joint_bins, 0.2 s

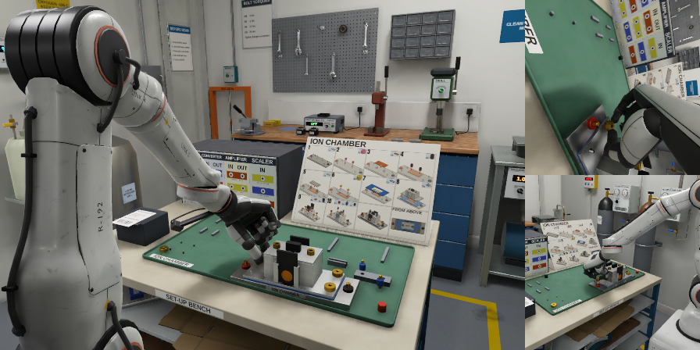R joints -12 6 126 -79 31 40, 603 -1 35, 8 -53 -84, 97 23 -5, 4, tips 21 48 154, 26 85 155, 9 62 93, -14 58 83, -30 58 75. Torso joints 439. Base. Camera -169 -343 491, 88 40 -27, 40 -91 -3

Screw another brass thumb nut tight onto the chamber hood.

121 135 119 130 154 133 0 128 128 128 128 128 128 128 129 126 127 129 127 128 129 127 128 128 128 128
